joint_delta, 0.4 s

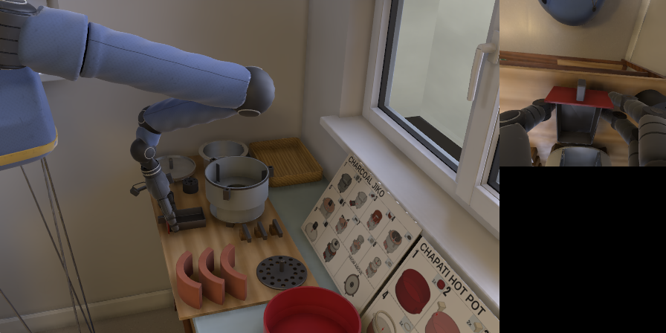R joints 71 14 -123 113 -69 -45 115, 503 -17 801, 25 -7 -97, 27 96 0, 78, tips 0 -54 177, 15 53 178, -15 40 178. Torso joints 925. Camera -96 -1410 1847, 47 73 -50, 84 -54 1

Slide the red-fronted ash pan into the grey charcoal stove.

R517485506511470521544484t500529496i500475497m500477496 T501
